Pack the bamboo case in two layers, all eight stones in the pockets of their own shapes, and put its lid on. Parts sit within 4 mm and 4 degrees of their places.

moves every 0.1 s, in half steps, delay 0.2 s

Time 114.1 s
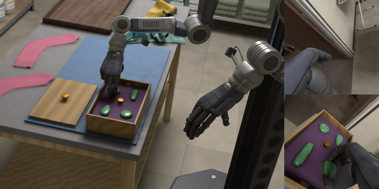C535 R493733603500600500482500402037t515521625i524573626m506573626r490542556l478542551e568687647 L559680487500600500593500537096t515512623i521394624m504394625r487393622l472396602e647671506

Ri500503500
Ri500501500r500500503l500499503
Rr500499504
Rr501497504l501498506
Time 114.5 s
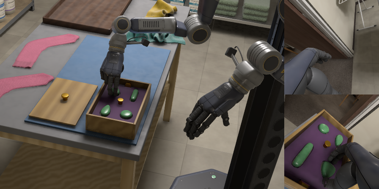C535 R493733603500600500482500402043t515518625i524577625m506576626r490542556l478542551e568687647 L559680487500600500593500537096t515512623i521394624m504394625r487393622l472396602e647671506

Rr500499505
Rr500500504l500500503
Rr500500504l500500502
Rr500500502l500500502
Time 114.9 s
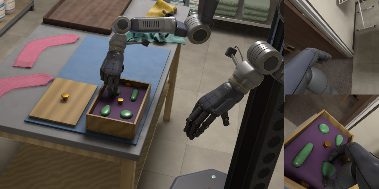C535 R493733603500600500482500402044t515517625i524576625m506576626r490540562l479539557e568687647 L559680487500600500593500537096t515512623i521394624m504394625r487393622l472396602e647671506

Rr500500502
hold
Rt500505500i500495500m500495500r500500501
Rt500506500m500494500
R502502501i500495500
